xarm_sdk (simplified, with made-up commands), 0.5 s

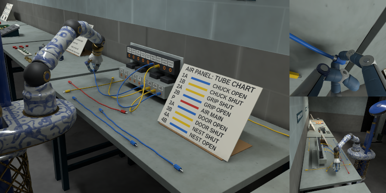R 559 476 63, 5 46 -89, 11 88 47, 19, tips 0 28 101, 13 3 145, -10 0 142. Base. Camera -275 -1269 609, 55 76 -36, 81 -58 2
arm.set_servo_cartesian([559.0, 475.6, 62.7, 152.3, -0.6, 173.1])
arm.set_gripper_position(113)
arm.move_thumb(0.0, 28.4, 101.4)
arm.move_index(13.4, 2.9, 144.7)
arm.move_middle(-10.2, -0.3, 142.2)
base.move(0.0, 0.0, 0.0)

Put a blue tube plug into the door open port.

arm.set_servo_cartesian([505.6, 375.0, 126.6, 159.9, -1.4, 137.7])
arm.set_gripper_position(26)
arm.move_thumb(0.0, 28.5, 102.2)
arm.move_index(-4.3, -1.6, 135.1)
arm.move_middle(8.9, -0.5, 131.9)
base.move(0.1, 0.0, 0.0)
